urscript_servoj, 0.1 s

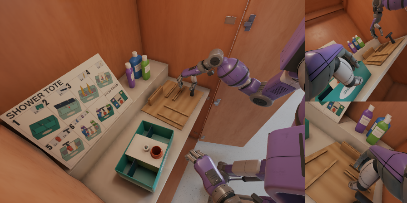R joints 20 23 9 122 33 -84 1, 439 -258 135, 3 10 -99, 99 14 5, 40, tips 15 19 124, 21 74 125, 4 75 125, -13 75 122. L joints -36 12 6 141 -104 31 110, 248 110 127, 48 -34 -81, -66 47 -59, 26, tips 15 -27 124, 21 -68 125, 4 -67 125, -13 -67 122. Torso joints 483. Base. Camera 257 346 697, 39 -55 -74, -86 -51 -7
servoj([0.3427, 0.3961, 0.1644, 2.1292, 0.5810, -1.4592, 0.0114]) # right
rq_move(148) # right
set_thumb([0.015, 0.019, 0.124]) # right
set_index([0.021, 0.074, 0.125]) # right
set_middle([0.004, 0.075, 0.125]) # right
set_ring([-0.013, 0.075, 0.122]) # right
servoj([-0.6352, 0.2165, 0.0961, 2.4581, -1.8161, 0.5416, 1.9182]) # left
rq_move(186) # left
set_thumb([0.015, -0.027, 0.124]) # left
set_index([0.021, -0.068, 0.125]) # left
set_middle([0.004, -0.067, 0.125]) # left
set_ring([-0.013, -0.067, 0.122]) # left
set_torso([0.483])
set_base([0.000, 0.000, 0.0000])

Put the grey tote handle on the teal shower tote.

servoj([0.2654, 0.4371, 0.2729, 2.1850, 0.5226, -1.4719, 0.0624]) # right
rq_move(149) # right
set_ring([-0.013, 0.076, 0.122]) # right
servoj([-0.6353, 0.2157, 0.0961, 2.4579, -1.8174, 0.5415, 1.9186]) # left
set_thumb([0.015, -0.026, 0.124]) # left
set_middle([0.004, -0.068, 0.125]) # left
set_base([0.000, 0.000, 0.0001])
